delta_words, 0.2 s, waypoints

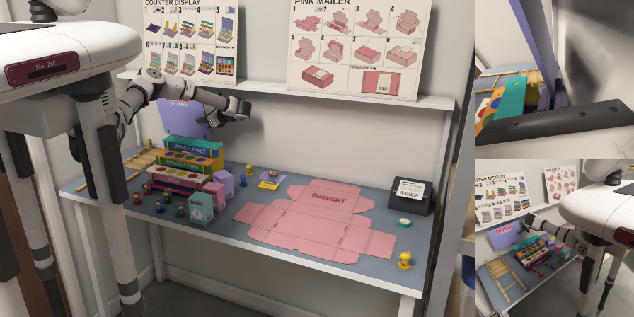R -173 537 1571, -77 32 55, 52 -18 84, 6. Base. Camera 737, -2 41 91, 100 4 0

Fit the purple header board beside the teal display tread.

R right 10 up 20 near 40 tipnear 2 cw 2 tipleft 2 close 6 B500500500
